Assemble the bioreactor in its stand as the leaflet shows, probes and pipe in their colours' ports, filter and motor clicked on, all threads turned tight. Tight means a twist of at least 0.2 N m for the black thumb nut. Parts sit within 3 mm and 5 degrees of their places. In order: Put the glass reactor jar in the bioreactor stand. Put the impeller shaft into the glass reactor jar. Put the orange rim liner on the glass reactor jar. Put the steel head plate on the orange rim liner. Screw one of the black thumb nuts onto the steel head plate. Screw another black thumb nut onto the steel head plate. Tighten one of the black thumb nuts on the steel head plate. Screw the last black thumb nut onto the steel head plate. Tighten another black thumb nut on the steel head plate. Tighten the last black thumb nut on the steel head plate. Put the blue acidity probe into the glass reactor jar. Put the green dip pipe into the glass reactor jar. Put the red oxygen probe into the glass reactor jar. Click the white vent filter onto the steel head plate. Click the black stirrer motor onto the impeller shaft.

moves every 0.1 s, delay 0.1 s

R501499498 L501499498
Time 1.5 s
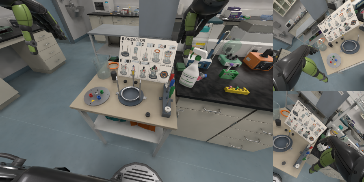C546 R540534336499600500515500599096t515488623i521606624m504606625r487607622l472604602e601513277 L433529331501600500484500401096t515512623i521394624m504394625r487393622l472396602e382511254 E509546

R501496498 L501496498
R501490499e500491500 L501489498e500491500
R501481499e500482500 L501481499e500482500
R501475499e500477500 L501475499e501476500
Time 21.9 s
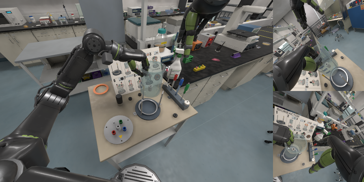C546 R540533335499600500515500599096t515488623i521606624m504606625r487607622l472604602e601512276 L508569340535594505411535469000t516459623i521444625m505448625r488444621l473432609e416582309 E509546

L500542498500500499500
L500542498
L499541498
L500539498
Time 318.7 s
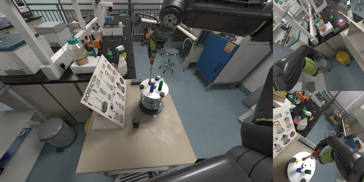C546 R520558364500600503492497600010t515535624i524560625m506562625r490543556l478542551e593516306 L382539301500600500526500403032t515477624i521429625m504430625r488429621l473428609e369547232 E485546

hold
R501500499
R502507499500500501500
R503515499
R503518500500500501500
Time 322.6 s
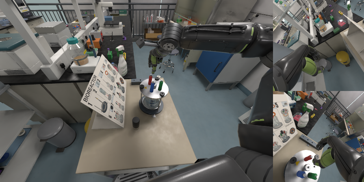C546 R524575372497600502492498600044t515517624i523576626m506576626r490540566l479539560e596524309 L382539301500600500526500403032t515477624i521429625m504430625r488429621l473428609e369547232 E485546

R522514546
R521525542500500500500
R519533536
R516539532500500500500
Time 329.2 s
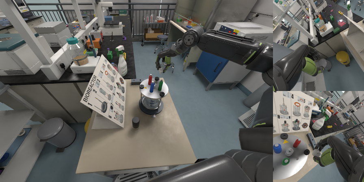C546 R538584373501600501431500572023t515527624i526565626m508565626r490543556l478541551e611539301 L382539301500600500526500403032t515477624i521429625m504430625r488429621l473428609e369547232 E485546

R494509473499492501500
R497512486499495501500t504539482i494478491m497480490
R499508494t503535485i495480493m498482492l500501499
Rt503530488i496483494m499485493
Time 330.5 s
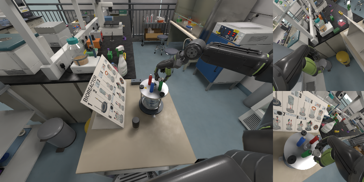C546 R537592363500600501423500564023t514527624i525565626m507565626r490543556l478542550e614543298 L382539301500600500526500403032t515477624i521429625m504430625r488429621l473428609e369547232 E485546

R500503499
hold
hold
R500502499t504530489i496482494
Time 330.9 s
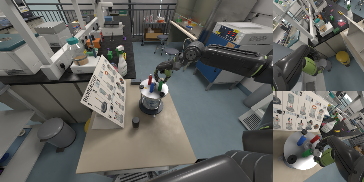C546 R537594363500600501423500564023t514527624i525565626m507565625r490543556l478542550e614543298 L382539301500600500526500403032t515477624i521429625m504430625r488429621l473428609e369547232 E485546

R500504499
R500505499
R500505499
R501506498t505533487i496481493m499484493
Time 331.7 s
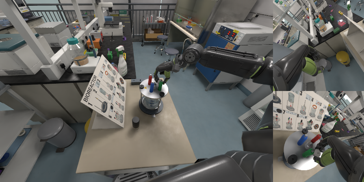C546 R537596363500600502423499564023t515527624i524565626m505564625r490543556l478542550e614544299 L382539302500600500526500403032t515477624i521429625m504430625r488429621l473428609e369547233 E485546

Rt506542480i496477491m499480490
R500511498
R500511498
R501510499
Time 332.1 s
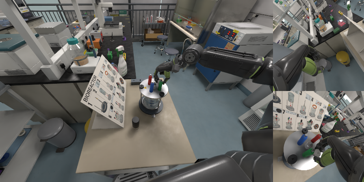C546 R537596364500600502423499564022t514527623i524564625m503564624r490543556l478542550e614544299 L382539302500600500526500403032t515477624i521429625m504430625r488429621l473428609e369547233 E485546

R501507499
R501503500
R501498499
R501495499
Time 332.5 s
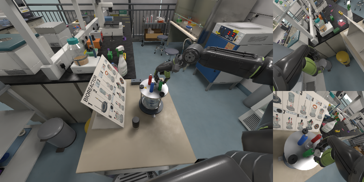C546 R537596363500600501423500564022t514527624i524564625m503564624r490543556l478542550e614544299 L382539302500600500526500403032t515477624i521429625m504430625r488429621l473428609e369547232 E485546

R501495499
hold
hold
R500496499t502522493i498488496m502490496
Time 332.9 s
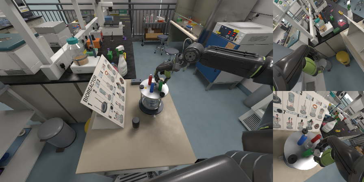C546 R537595362501600501423500564022t515527624i524565626m503564625r490543556l478542550e614544298 L382539301500600500526500403032t515477624i521429625m504430625r488429621l473428609e369547231 E485546

R500497499t500499500i500499500m500499500
Rt500498500i500502500m499502500
Rt500496500i500504500m499504500
Rt500496500i499506500m500506500r500499502l500499501
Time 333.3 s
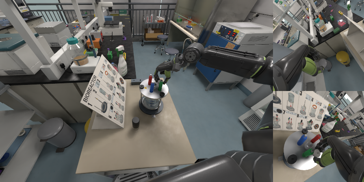C546 R537595363500600501423499564028t514524624i524568626m502566625r490543556l478542550e614544298 L382539301500600500526500403032t515477624i521429625m504430625r488429621l473428609e369547232 E485546

Ri499505499m502506500r500496504l501498505
Rt500499500i500502499m503503500r500499505l500498504
Rm503501500r500499503l501498506
R501501499r500501504
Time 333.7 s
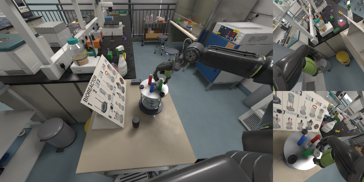C546 R537595363500600501423500564035t514521624i524572625m505571625r490541561l478540555e614544298 L382539301500600500526500403032t515477624i521429625m504430625r488429621l473428609e369547232 E485546

R501501499l501499504
Rr500501503
R500500499r500500502
hold
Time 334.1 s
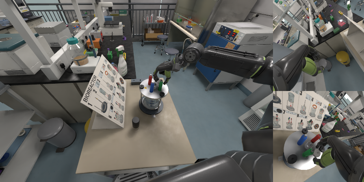C546 R537595363500600501423500564035t514522624i524572625m506572625r490542564l479539559e614544298 L382539301500600500526500403032t515477624i521429625m504430625r488429621l473428609e369547232 E485546

Rr500499501
R501492499t501489500i500512500m500512500r500499501
R501479499e499490499
R501467498i500509500
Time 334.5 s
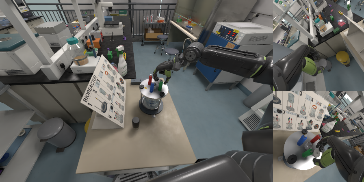C546 R537592363500600501423500564052t515514624i524581625m506581625r490540565l479539559e614542298 L382539301500600500526500403032t515477624i521429625m504430625r488429621l473428609e369547232 E485546

R500460498
R493463489500499499500
R481474474
R472488461500498500500
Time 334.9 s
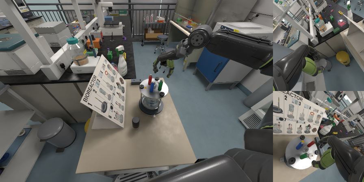C546 R533577358501600501423500564058t515511624i524583625m506583625r490540566l479539559e613538298 L382539301500600500526500403032t515477624i521429625m504430625r488429621l473428609e369547232 E485546

R468501456
R469514457500499500500e494495505
R472526461500499500500e493497507
R475534465499498500500e492500510
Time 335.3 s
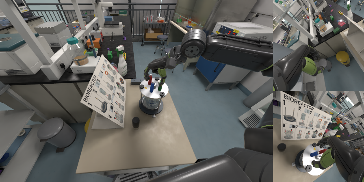C546 R520582340501600501421500562058t515511624i524583625m506583625r490540566l479539559e611536300 L382539301500600500526500403032t515477624i521429625m504430625r488429621l473428609e369547232 E485546

R477539467499498501500
R478541469
R479542470500499501500
R479540470500498500500
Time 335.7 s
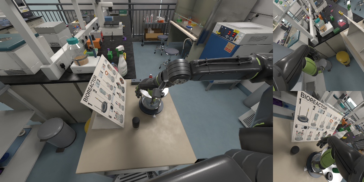C546 R510600326501600500420500560058t515511624i524583625m506583625r490540566l479539559e605539307 L382539301500600500526500403032t515477624i521429625m504430625r488429621l473428609e369547232 E485546

R479539471
R482534475500499501500
R487525481
R493515488
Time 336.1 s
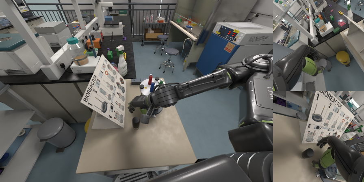C546 R502615315501600500419501558058t515511624i524583625m506583625r490540566l479539559e595547315 L382539301500600500526500403032t515477624i521429625m504430625r488429621l473428609e369547232 E485546

hold
hold
hold
hold
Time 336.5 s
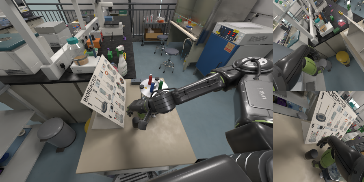C546 R501617314500600500419500558058t515511624i524583625m506583625r490540566l479539559e594549316 L382539301500600500526500403032t515477624i521429625m504430625r488429621l473428609e369547232 E485546

hold
R501499499
R501501499
R501511498e496505502
R500521498
R500521499500499501500
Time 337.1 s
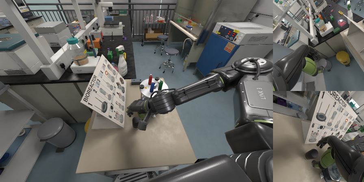C546 R501620314501600500419500558058t515511624i524583625m506583625r490540566l479539559e593551317 L382539301500600500526500403032t515477624i521429625m504430625r488429621l473428609e369547232 E485546

R501516499
hold
R501502499
hold
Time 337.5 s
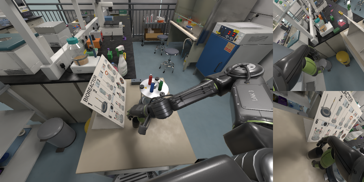C546 R501626314500600500418500557058t515511624i524583625m506583625r490540566l479539559e593555317 L382539301500600500526500403032t515477624i521429625m504430625r488429621l473428609e369547232 E485546

hold
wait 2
R501498500
hold
R501498500
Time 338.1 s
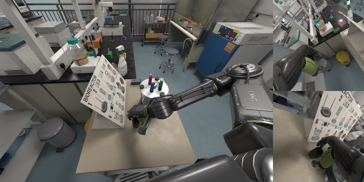C546 R501626314500600500418500557058t515511624i524583625m506583625r490540566l479539559e593554317 L382539301500600500526500403032t515477624i521429625m504430625r488429621l473428609e369547232 E485546

hold
hold
hold
Rt500513500i500488500m500488500
hold
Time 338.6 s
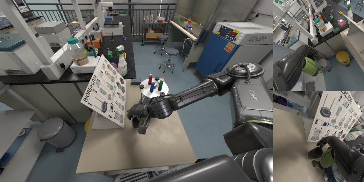C546 R501626314500600500418500557053t515513624i524581625m506581625r490540566l479539559e593554317 L382539301500600500526500403032t515477624i521429625m504430625r488429621l473428609e369547232 E485546

Rt500512500i500488500m500488500
Rt500509500
Rt500506499i499497499m500496499
Rt502523493i498489497m500489495r500500498l500501498
Rt504538485i497481494m500481492r500500497l501500497
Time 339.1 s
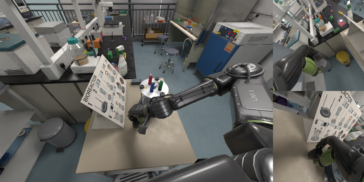C546 R501626314500600500418500557035t515522624i524572625m506572625r490540565l479539559e593554317 L382539301500600500526500403032t515477624i521429625m504430625r488429621l473428609e369547232 E485546

Rt504541483i498479494m500480492l501500497
Rt504541482i497476493m499477491r500500497l501500497
Rm499477491r500500497
Rl500500498
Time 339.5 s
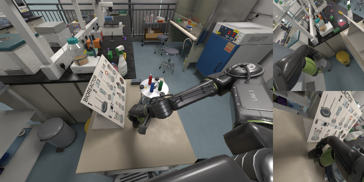C546 R501626314500600500418500557033t516524624i524572625m505572625r490540561l479539555e593554317 L382539301500600500526500403032t515477624i521429625m504430625r488429621l473428609e369547232 E485546

Rr500500497l500500498
hold
R502495499
R502488499r499501498l500501499
R503479501501499500500
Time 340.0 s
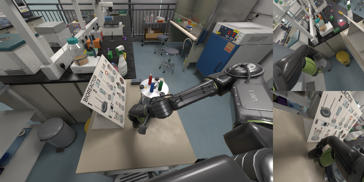C546 R501625314500600500418500557033t516524624i523572625m505572625r491540558l479539553e594553317 L382539301500600500526500403032t515477624i521429625m504430625r488429621l473428609e369547232 E485546

R507472504500496500500
R511465508500493500500t504541482r500501499l500501499e517469486
R515458511500491500500e524466479
R518454512500489499500
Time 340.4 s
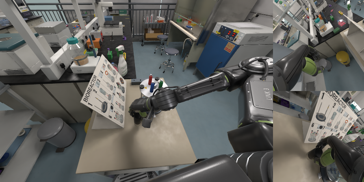C546 R504613317500600500414500551033t515524624i523572625m505572625r490541557l478541552e601542311 L382539301500600500526500403032t515477624i521429625m504430625r488429621l473428609e369548232 E485546

R518452512499488499500r500501499l500501499
R518451514499488500500
R518451514499488500500
R518451514500488500500
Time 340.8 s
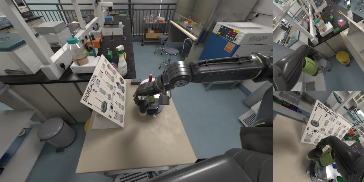C546 R511592323500600500407500536033t515524624i523572625m505572625r490542556l478542551e610535301 L382539301500600500526500403032t515477624i521429625m504430625r488429621l473428609e369547232 E485546

R518451514500488500500
R518452515499488500500e502492495
R518453518499487500500e498490499
R517460526500487500500
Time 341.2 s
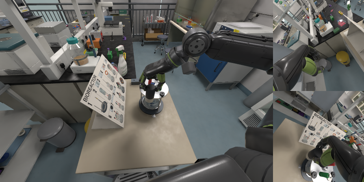C546 R519571330499600500402499520033t515524624i523572625m505572625r490542556l478542551e612533298 L382539301500600500526500403032t515477624i521429625m504430625r488429621l473428609e369547232 E485546

R515472536500487499500
R513483543499487499500
R510493544499488500500
R507499537500491500500
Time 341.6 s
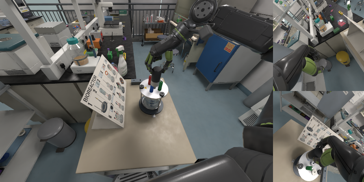C546 R525561347500600500400500500033t515524624i523572625m505572625r490542556l478542551e604532305 L382539301500600500526500403032t515477624i521429625m504430625r488429621l473428609e369547232 E485546

R505502526501493500500t503541482r500501500e484499513
R503501514501496500500e490498507
R502500504
R501499499
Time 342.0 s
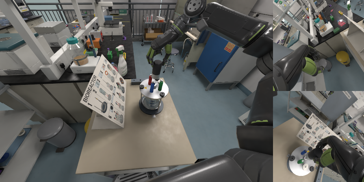C546 R527562357500600500400500492033t514524624i523572625m505572625r490543556l478542551e600531308 L383539301500600500526500403032t515477624i521429625m504430625r488429621l473428609e369547231 E485546

hold
hold
hold
R502504500500500499500
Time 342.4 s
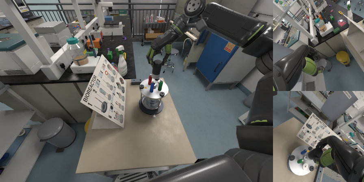C546 R527562357500600500400500492033t514524624i523572625m505572625r490543556l478542551e600531308 L382539301500600500526500403032t515477624i521429625m504430625r488429621l473428609e369547232 E485546

R502510500499500499500
R502516500
R501519499
R501521498
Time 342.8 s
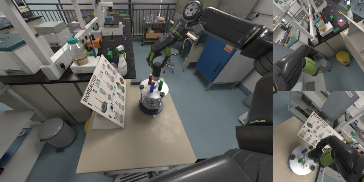C546 R527568357501600499400501492033t514524624i523572625m505572625r490543556l478542551e601534309 L383539301500600500526500403032t515477624i521429625m504430625r488429621l473428609e369547232 E485546

R500520498
R501516499
R501511499e501503500
R500508499
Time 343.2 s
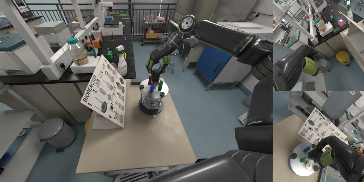C546 R527577357501600499400501492033t514524624i523572625m505572625r490543556l478542551e602537309 L382539301500600500526500403032t515477624i521429625m504430625r488429621l473428609e369547232 E485546

R500507498
R501508498
R501507499
R500504499
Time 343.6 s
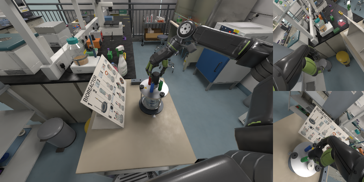C546 R527581357501600499400501492033t514524624i523572625m505572625r490543556l478542551e603539309 L382539301500600500526500403032t515477624i521429625m504430625r488429621l473428609e369547232 E485546

hold
hold
hold
hold
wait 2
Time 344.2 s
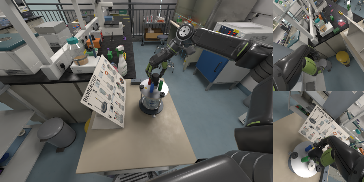C546 R527582357501600499400501492033t514524624i523572625m505572625r490543556l478542551e603539309 L382539301500600500526500403032t515477624i521429625m504430625r488429621l473428609e369547232 E485546

hold
R501500498
R501503498
R500504499
R500505499
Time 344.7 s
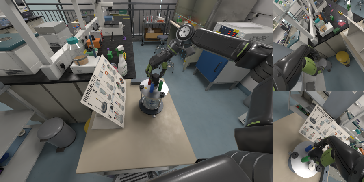C546 R527583357501600499400501492033t514523624i523571625m505572625r490543556l478542551e603539309 L382539301500600500526500403032t515477624i521429625m504430625r488429621l473428609e369547232 E485546

R500507499t506541482
R501509499
R501512499
R501513499
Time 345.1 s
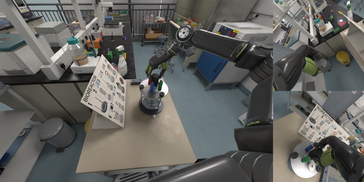C546 R527583358501600500400501492033t513523624i523571625m505571625r490543556l478542551e603540309 L382539301500600500526500403032t515477624i521429625m504430625r488429621l473428609e369547233 E485546

R501513499
hold
hold
R502509499
R502506499e499497500
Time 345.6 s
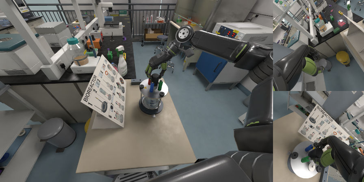C546 R527584358501600500400501492033t514522624i523570625m505571624r490543556l478542551e603540310 L382539302500600500526500403032t515477624i521429625m504430625r488429621l473428609e369547233 E485546

R501503499e499497500
R501500499
R501497499
R501494498
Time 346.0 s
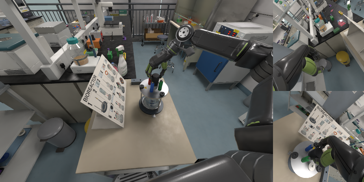C546 R527583357501600499400501492033t514522624i523570625m505571625r490543556l478542551e602539309 L382539301500600500526500403032t515477624i521429625m504430625r488429621l473428609e369547232 E485546

R501494498
hold
hold
R501496498t502523494i499489498m501489497
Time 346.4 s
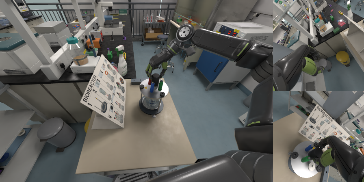C546 R527583357501600499400501492033t514522624i523570625m505571625r490543556l478542551e603539308 L383539301500600500526500403032t515477624i521429625m504430625r488429621l473428609e369547231 E485546

R500497498t501500500i500499500m500499500
Rt500498500i500502500m500502500
Rt500496500i500504500m499504500
Rt500493500i500508500m500507500r500499502l500499501
Rt501494500i500506500m501507500r500500504l501497503
